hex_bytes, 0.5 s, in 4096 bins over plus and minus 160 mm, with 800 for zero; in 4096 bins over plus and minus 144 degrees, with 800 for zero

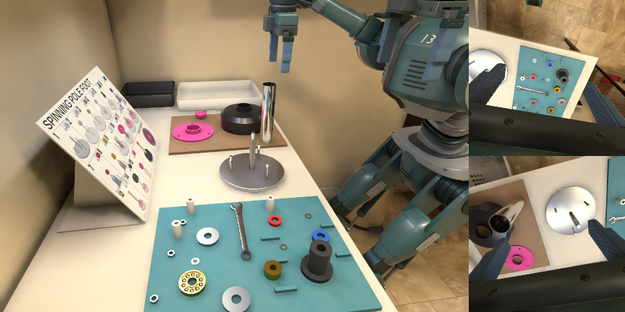R 119 177 779, 0 100 0, 14 0 -99, 110. L 284 111 483, 0 100 0, 14 0 -99, 110. Base. Camera 477, 0 52 86, 100 0 0

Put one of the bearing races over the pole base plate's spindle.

8007FB84E8008008000007FD80284C800800800000800800800
